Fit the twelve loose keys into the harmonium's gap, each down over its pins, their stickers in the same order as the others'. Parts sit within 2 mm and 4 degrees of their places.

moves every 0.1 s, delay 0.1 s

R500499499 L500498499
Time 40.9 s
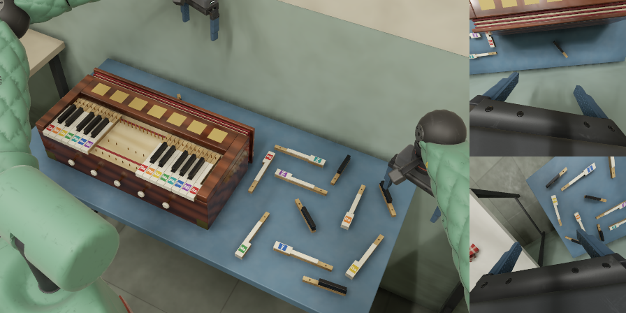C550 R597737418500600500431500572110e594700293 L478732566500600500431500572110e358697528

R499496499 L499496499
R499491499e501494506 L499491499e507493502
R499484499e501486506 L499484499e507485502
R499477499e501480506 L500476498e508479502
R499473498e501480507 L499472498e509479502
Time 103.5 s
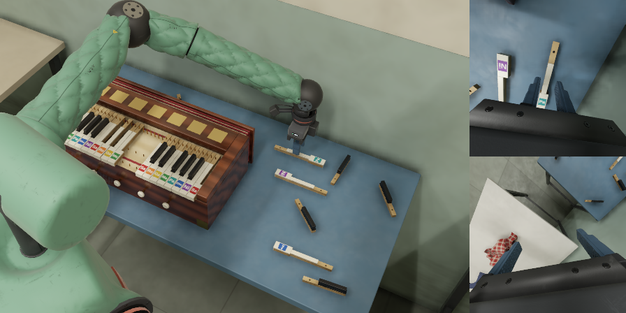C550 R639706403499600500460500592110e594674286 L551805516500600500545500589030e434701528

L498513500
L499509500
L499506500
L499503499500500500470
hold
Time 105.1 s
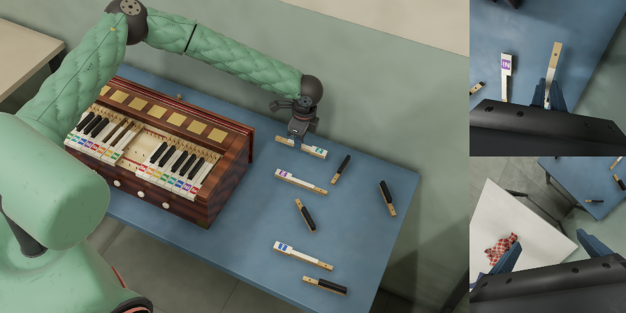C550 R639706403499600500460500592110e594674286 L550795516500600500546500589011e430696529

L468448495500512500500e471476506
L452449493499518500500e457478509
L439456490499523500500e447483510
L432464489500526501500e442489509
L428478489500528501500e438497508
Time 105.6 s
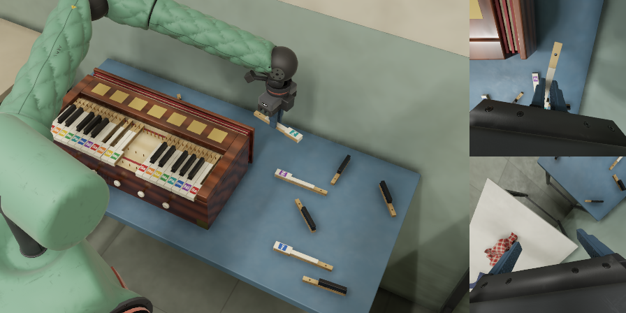C550 R639706403499600500460500592110e594674286 L524770512501600501573499568011e403683534

L427490488499529501500e438504506
L427498488499528501500e439508503
L428499488500528501500e439510500
L427500488500529501500e436512497
L427500488499528501500e435514493
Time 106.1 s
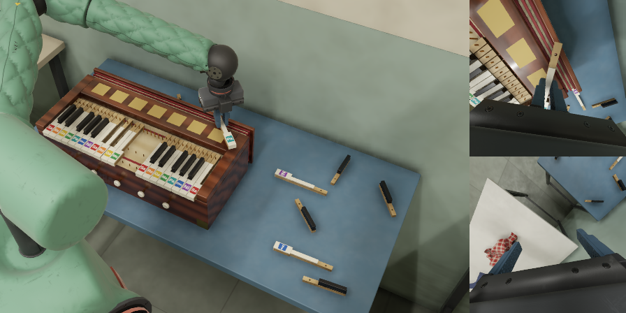C550 R639706403499600500460500592110e594674286 L486768505501600501598499522011e365686534

L427500488499528501500e433517489
L428500488500528501500e433520485
L427500488500528501500e430523480
L430500489499527501500
L439500490499523500500
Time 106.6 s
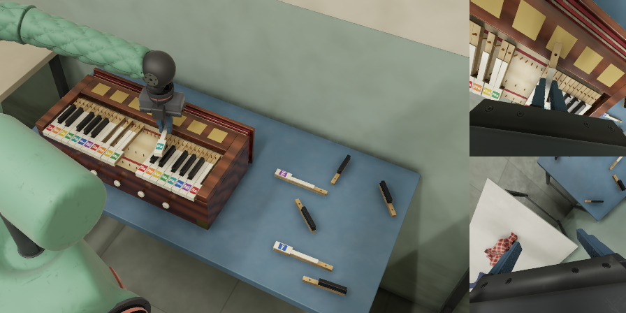C550 R639706403499600500460500592110e594674286 L448768499500600500596500472011e325697524

L451500491500519500500
L469500495500512501500
L485501497500506501500
L495505499
L498509499
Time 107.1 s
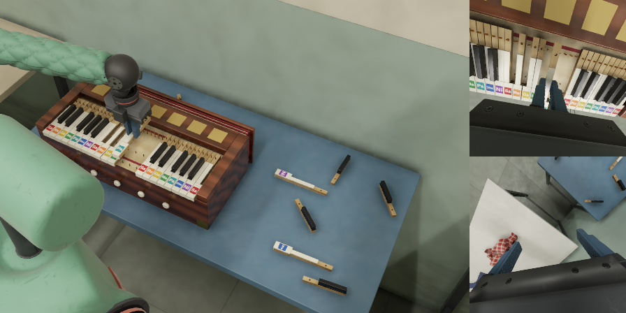C550 R639706403499600500460500592110e594674287 L434769497500600500588500453011e309705516

L499509499
L499508499
hold
hold
L500499499
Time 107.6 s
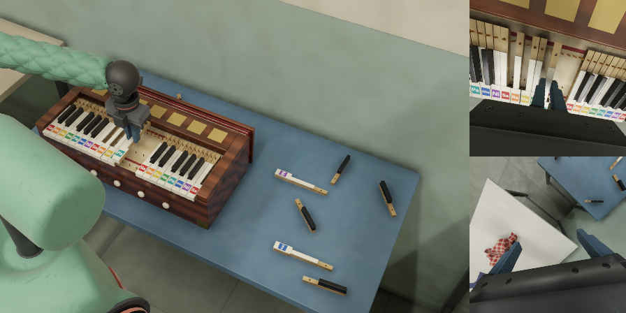C550 R639706403499600500460500592110e594674286 L434773497500600500589500453011e309706516

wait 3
L500498498
hold
L500499499
L500499499
hold
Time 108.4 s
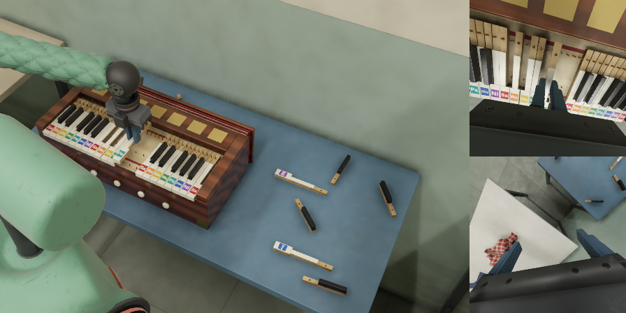C550 R639706403499600500460500592110e594674286 L434773497500600500589500453011e310706516

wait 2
L500500500
L500502500
L499503499
L499503499
L499504499
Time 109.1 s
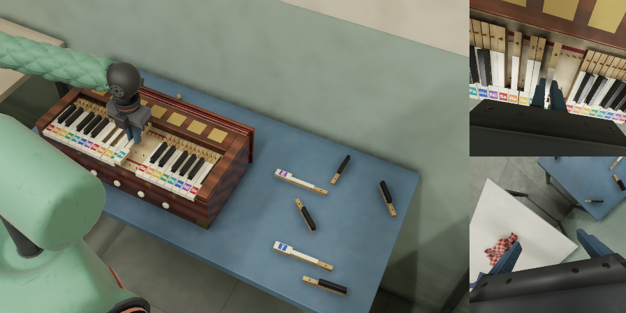C550 R639706403499600500460500592110e594674286 L434775497500600500589500453011e310706516

L499504499
L499504499
L499504499
L499504499
L499504499
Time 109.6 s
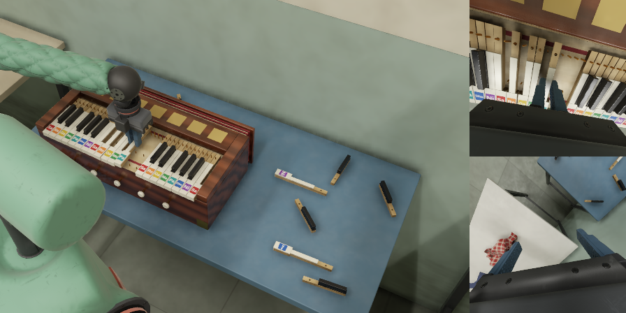C550 R639706403499600500460500592110e594674286 L434778497500600500589500453011e310707516

L499504499
L499503499
hold
hold
L499499499500500500510
L499499499500500500505
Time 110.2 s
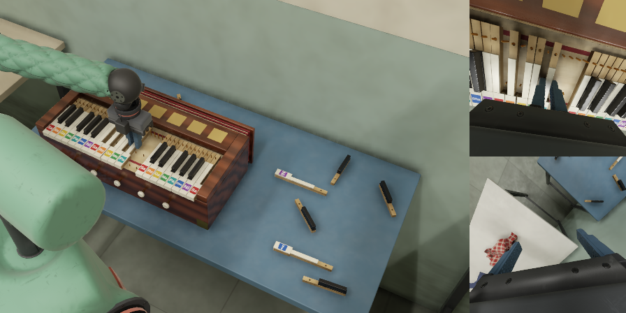C550 R639706403499600500460500592110e594674286 L434779497500600500588500453011e310707516

hold
hold
L499498499
L500493499
L500487500
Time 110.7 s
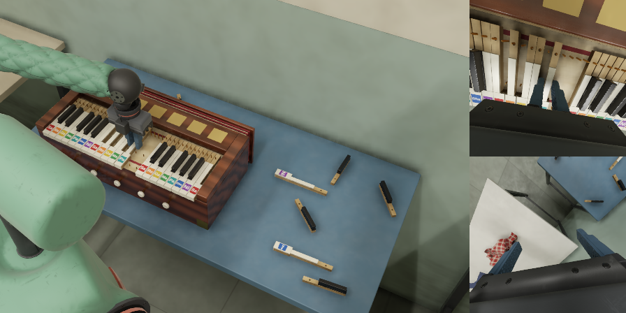C550 R639706403499600500460500592110e594674286 L434779497500600500588500453016e310707516

L500480500e505493502
L501477499500500500514e507491503
L509483498500497500500e516488509
L520492497500492500500
L537497497500485500500
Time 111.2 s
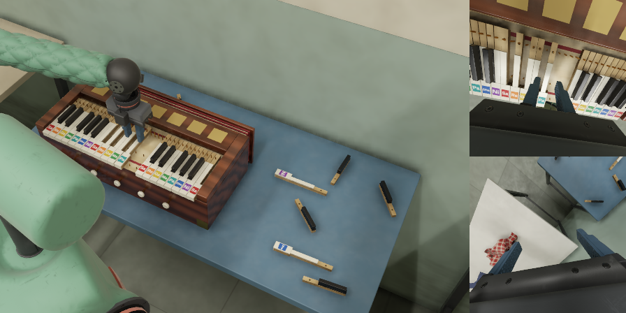C550 R639706403500600500460500592110e594674286 L437770497500600500590500456030e315703519

L552499496500480500500
L562499495500476500500e579470531
L567499494500474500500e584472527
L570498494500473500500e586476522
L568498493500473499500e583483515
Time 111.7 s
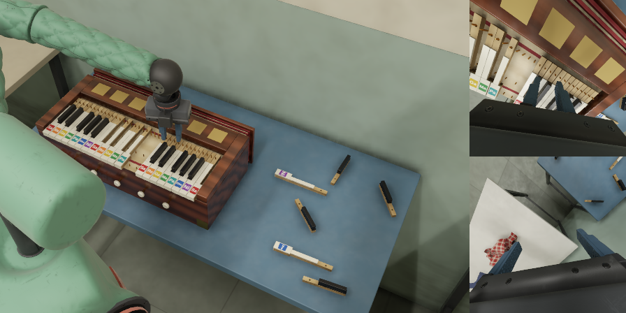C550 R639706403499600500460500592110e594674286 L467770495499600500600501496030e354689533

L569498494500473499500e582486510
L569498495500473499500e580490505
L569499495500473499500e579492500
L568499495500473499500e575495496
L569500495501473499500e575498493
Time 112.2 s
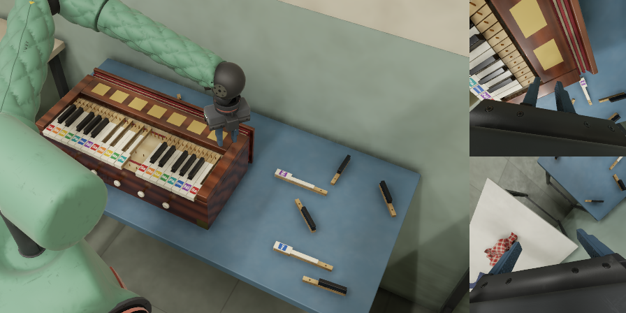C550 R639706403499600500460500592110e594674286 L505770491499600500590501545030e394682534

L568503495501473499500e573503490
L567512496500473499500e572509487
L563522497500474499500e568516485
L554533497500478499500e562523485
L542541498500483499500e551529487
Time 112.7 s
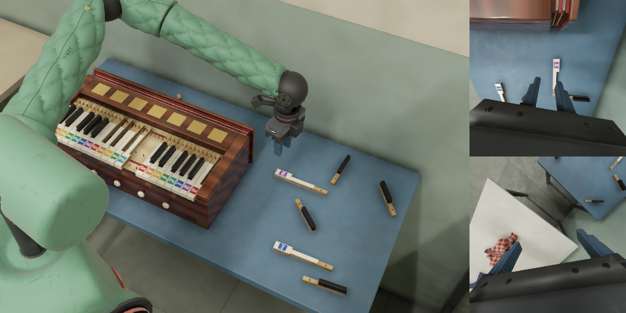C550 R639706403499600500460500592110e594674286 L541778489499600500558501582030e430685527

L525546500500489499500e537531491
L510544501501495499500e523530495
L501537501e513527498
L498528501500500499500e511523498
L498516501
